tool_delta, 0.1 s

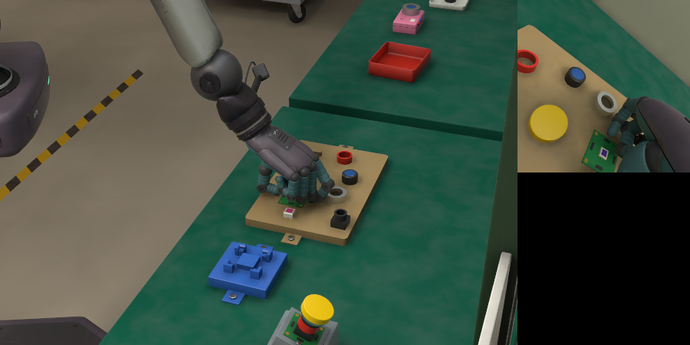R 33 768 1110, 0 100 0, 92 0 -38, 27, tips 16 18 107, 16 76 107, 6 44 74, -10 40 66, -21 39 59. Camera 1577, -2 54 84, 100 3 0

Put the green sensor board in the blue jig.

R500500503500500500499t500500500i500500500m500500500r500500500l500500500
